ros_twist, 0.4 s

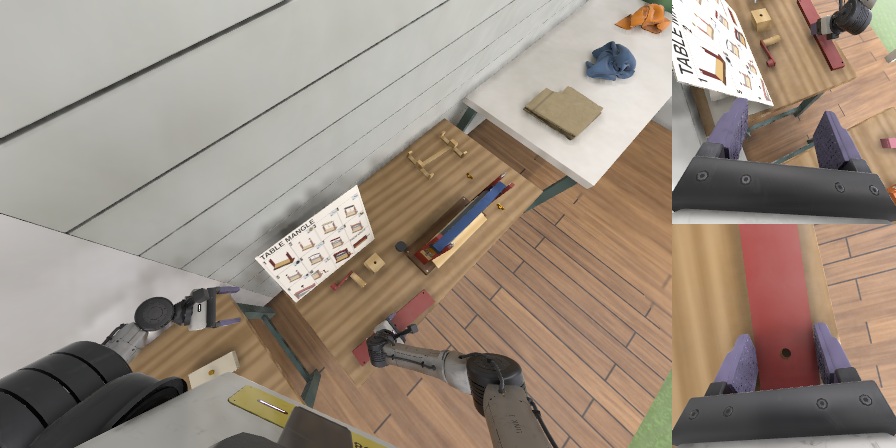R 264 -202 25, 54 -35 -77, -54 -84 0, 59. L 145 292 310, 41 -71 -57, -86 -50 0, 70. Base. Camera 212 19 1002, 34 13 -93, 35 -94 0

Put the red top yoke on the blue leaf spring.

right_twist: {linear: {x: 0.063, y: -0.031, z: 0.125}, angular: {x: 0.00, y: 0.00, z: 0.00}}
right_gripper: {position: 0.049}
left_twist: {linear: {x: 0.000, y: 0.000, z: 0.000}, angular: {x: 0.00, y: 0.00, z: 0.00}}
left_gripper: {position: 0.070}
cmd_vel: {linear: {x: 0.000, y: 0.000}, angular: {z: 0.000}}
